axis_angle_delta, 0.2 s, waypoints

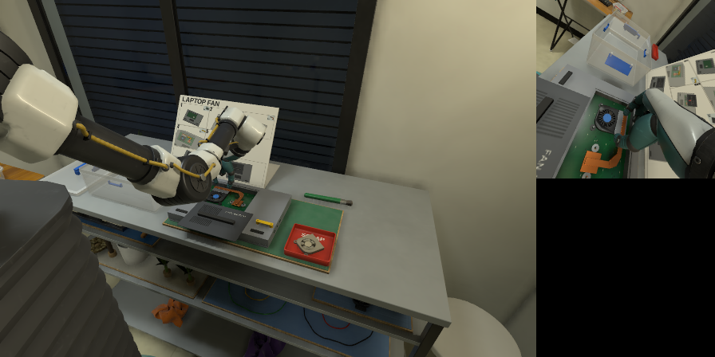R 511 -327 878, -8 2 -100, 47 88 -2, 25, tips 15 18 125, 15 72 125, 7 44 74, -10 40 66, -21 39 59. Base. Camera -274 -514 1406, 84 3 -54, 5 -100 1

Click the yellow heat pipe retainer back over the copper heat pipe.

position: -2.4 -2.2 0.0; rotation: -0.03 -0.03 -1.00 10.5; gripper: 1.4; thumb: 0.0 0.9 0.0; index: 0.0 -0.5 0.0; middle: 0.0 0.0 0.0; ring: 0.0 0.0 0.0; little: 0.0 0.0 0.0
base: 0.0 0.0 0.0
